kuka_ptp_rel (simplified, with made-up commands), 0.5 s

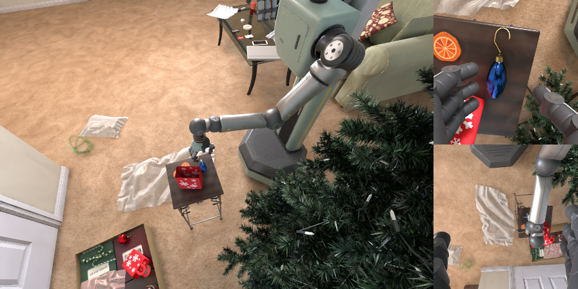R joints 170 -3 -113 85 -84 82 74, 333 45 1293, 0 0 -100, 0 100 0, 126, tips 0 -75 145, 23 74 147, 0 74 147, -23 74 147. L joints 28 -2 -8 73 12 -101 0, 617 181 685, -1 0 -100, -100 -6 1, 62, tips 0 41 145, 23 -39 147, 0 -39 147, -23 -39 147. Torso joints 658. Camera 682 735 1578, -14 -55 -82, -95 30 -3

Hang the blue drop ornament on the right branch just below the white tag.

R: PTP_REL {A1 -0.04, A2 -0.01, A3 0.06, A4 -0.02, A5 -0.04, A6 -0.04, A7 0.01}
L: PTP_REL {A1 0.80, A2 0.19, A3 2.46, A4 -5.67, A5 -2.37, A6 5.21, A7 -3.29}
L: GRIP(52.3)
L: SET_thumb({thumb_x 0.0, thumb_y -4.5, thumb_z 0.2})
L: SET_index({index_x 0.0, index_y 5.3, index_z 0.0})
L: SET_middle({middle_x 0.0, middle_y 5.3, middle_z 0.0})
L: SET_ring({ring_x 0.0, ring_y 5.3, ring_z 0.0})
